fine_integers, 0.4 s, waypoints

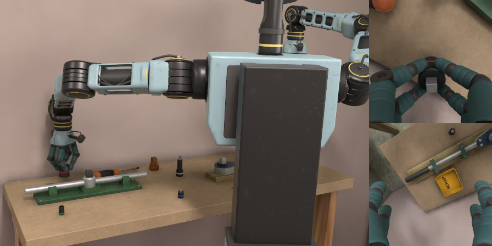R 539 -182 366, 0 0 -100, 0 100 0, 112, tips 19 -66 131, 19 66 131, -19 66 131, -19 -66 131. L 375 624 50, 0 0 -100, -87 50 0, 7, tips 20 12 128, 19 -11 129, -19 -11 130, -19 14 130. Base. Camera -1136 240 568, 97 -2 -23, -1 -100 3
53930,-18222,36617,0,-31389,24,11170,1858,-6585,13116,1857,6569,13121,-1857,6570,13121,-1857,-6570,13121,37509,62357,5046,-15725,27159,-16,667,2010,1206,12824,1857,-1080,12931,-1857,-1099,12971,-1857,1415,12983,0,0,0

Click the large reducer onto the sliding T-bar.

53887,-18275,36629,0,-31407,9,11170,1858,-6584,13116,1857,6567,13122,-1857,6567,13122,-1857,-6567,13122,34386,59173,13960,-13196,28440,-10,0,1886,-1381,11236,1857,2883,9670,-1857,2837,9712,-1857,-2734,9785,6,-14,0
